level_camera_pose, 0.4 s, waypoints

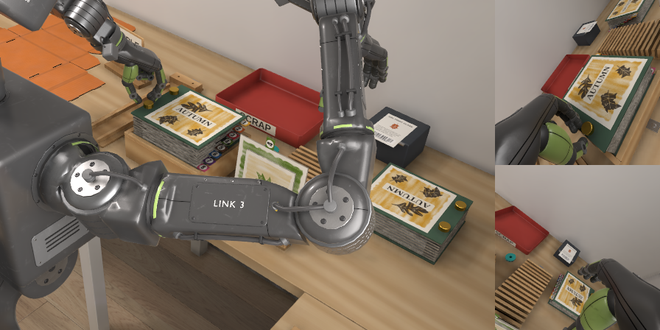R 197 526 887, -1 100 1, 60 0 80, 96, tips 15 -12 123, 21 106 124, 4 106 125, -13 107 122, -28 104 102. L -171 717 1131, 0 100 1, -91 0 -42, 15, tips 16 -34 122, 19 -65 123, 6 -62 123, -10 -41 62, -21 -40 56. Base. Camera 1632, 4 62 79, 100 -7 0
R549631472499600501560500580096t500500500i500500500m500500500r500500500l500500500 L457679533500600501409500458015t500500500i500500500m500500500r500500500l500500500 B500500500

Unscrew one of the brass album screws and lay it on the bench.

R550632470499600501560500580096 L460680530500600501402500518029t499509503i504496502m501495502r500500503l500501503 B500498498
